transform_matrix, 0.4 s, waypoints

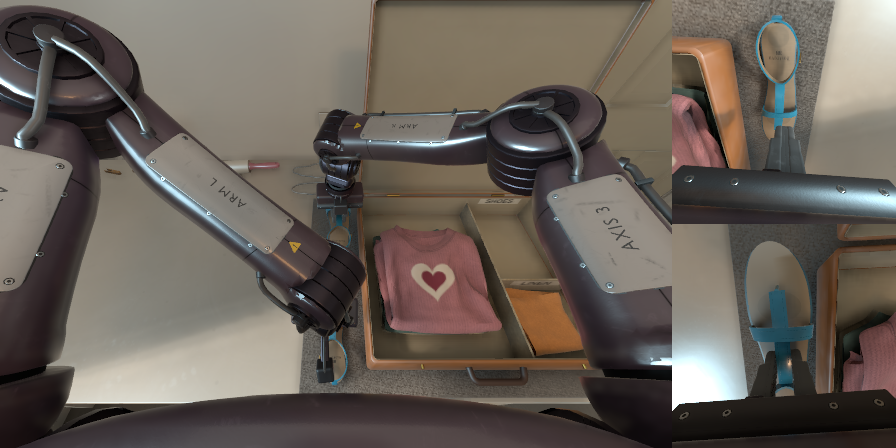R 578 -8 150, 10 1 -99, 5 -100 0, 16. L 309 18 150, 24 -1 -97, 5 100 0, 0. Base. Head 0 52. Camera 133 0 689, 62 0 -79, 0 -100 0
right matrix: 0.994 0.048 0.101 0.578 0.047 -0.999 0.008 -0.008 0.102 -0.003 -0.995 0.150; gripper: 0.016
left matrix: -0.970 0.047 0.239 0.309 0.046 0.999 -0.008 0.018 -0.239 0.004 -0.971 0.150; gripper: 0.000
base: 0.000 0.000 0.000
head: 0.001 0.902

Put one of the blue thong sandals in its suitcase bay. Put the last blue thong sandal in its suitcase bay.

right matrix: 0.994 0.048 0.102 0.577 0.047 -0.999 0.009 -0.007 0.103 -0.004 -0.995 0.151; gripper: 0.011
left matrix: -0.969 0.024 0.246 0.303 0.024 1.000 -0.002 0.015 -0.246 0.004 -0.969 0.126; gripper: 0.040
head: 0.003 0.902
